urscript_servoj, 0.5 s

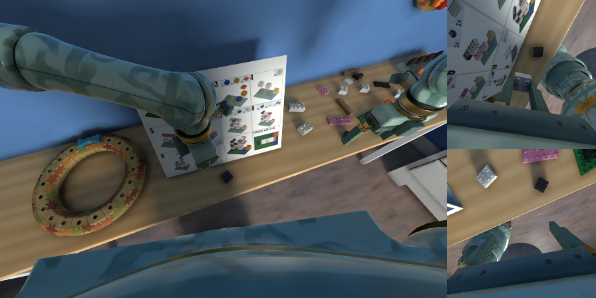R joints 22 103 -28 124 114 -81 52, 354 -446 139, 0 0 -100, 0 -100 0, 110. L joints 107 16 -104 121 116 -92 61, 353 25 140, -1 1 -100, -94 -34 1, 31. Torso joints 255. Base. Camera 166 -9 530, 47 -6 -88, -13 -99 0
servoj([0.3800, 1.7996, -0.4954, 2.1588, 1.9913, -1.4118, 0.9099]) # right
rq_move(0) # right
servoj([1.8686, 0.2845, -1.8181, 2.1206, 2.0226, -1.5970, 1.0717]) # left
rq_move(184) # left
set_torso([0.255])
set_base([0.000, 0.000, 0.0000])

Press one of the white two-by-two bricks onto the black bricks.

servoj([0.3815, 1.8009, -0.4975, 2.1589, 1.9918, -1.4090, 0.9078]) # right
servoj([1.7154, 0.1407, -1.8549, 1.9790, 1.8750, -1.5734, 0.9162]) # left
rq_move(255) # left
set_base([0.000, 0.000, -0.0001])
